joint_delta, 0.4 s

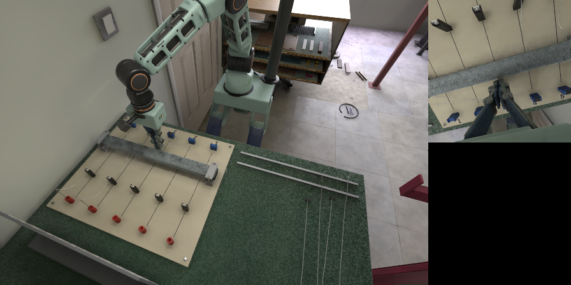R joints -5 27 -31 92 15 65 151, 514 -158 59, 0 0 -100, 0 -100 0, 0. Torso joints 236. Base. Camera 873 201 644, -58 -23 -78, -35 94 -2

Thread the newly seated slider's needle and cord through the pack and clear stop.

R502508502488504502501500 B500500500
